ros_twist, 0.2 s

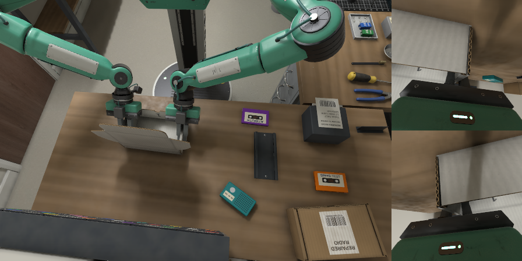R 590 -138 36, 68 -2 -73, 5 100 2, 20. L 596 67 37, 68 -4 -73, 5 100 0, 9. Base. Camera 857 179 752, -38 -9 -92, -10 99 -5

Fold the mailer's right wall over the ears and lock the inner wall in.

right_twist: {linear: {x: -0.001, y: -0.002, z: 0.001}, angular: {x: 0.00, y: 0.00, z: 0.00}}
right_gripper: {position: 0.016}
left_twist: {linear: {x: 0.000, y: 0.000, z: 0.000}, angular: {x: 0.00, y: 0.00, z: 0.00}}
left_gripper: {position: 0.000}
cmd_vel: {linear: {x: 0.000, y: 0.000}, angular: {z: 0.00}}
